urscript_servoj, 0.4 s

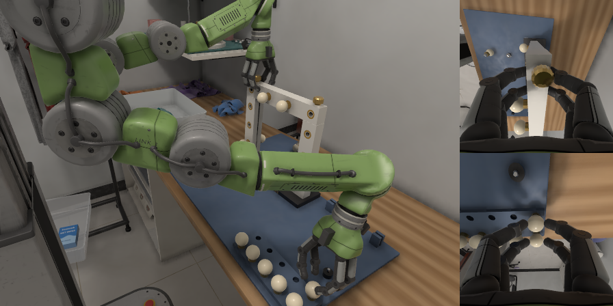R joints 27 -3 64 25 127 126 -162, 411 -411 862, -29 0 -96, 0 -100 1, 25, tips 18 -21 147, 18 20 147, -18 20 146, -18 -20 146. L joints -8 29 61 25 121 146 -47, 626 119 1108, 5 0 -100, 100 5 5, 26, tips 19 23 144, 18 -20 143, -18 -19 143, -18 23 144. Torso joints 792. Base. Camera 40 -646 1391, 46 74 -50, 86 -52 2
servoj([0.4799, -0.0478, 1.1088, 0.4398, 2.2247, 2.1964, -2.8327]) # right
rq_move(205) # right
set_thumb([0.018, -0.021, 0.147]) # right
set_index([0.018, 0.020, 0.147]) # right
set_middle([-0.018, 0.020, 0.146]) # right
set_ring([-0.018, -0.020, 0.146]) # right
servoj([-0.1433, 0.5039, 1.0612, 0.4286, 2.1195, 2.5408, -0.8232]) # left
rq_move(202) # left
set_thumb([0.019, 0.023, 0.144]) # left
set_index([0.018, -0.020, 0.143]) # left
set_middle([-0.018, -0.019, 0.143]) # left
set_ring([-0.018, 0.023, 0.144]) # left
set_torso([0.792])
set_base([0.000, 0.000, 0.0000])

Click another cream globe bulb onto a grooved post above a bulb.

servoj([0.4812, -0.0099, 1.0096, 0.4475, 2.2720, 2.1174, -2.7790]) # right
rq_move(204) # right
set_thumb([0.018, -0.020, 0.147]) # right
set_middle([-0.018, 0.021, 0.147]) # right
servoj([-0.1439, 0.5015, 1.0183, 0.4500, 2.1429, 2.5109, -0.7976]) # left
rq_move(231) # left
set_thumb([0.019, -0.017, 0.122]) # left
set_index([0.018, 0.028, 0.110]) # left
set_middle([-0.018, 0.027, 0.110]) # left
set_ring([-0.018, -0.028, 0.109]) # left
set_torso([0.791])
set_base([0.000, 0.000, -0.0004])
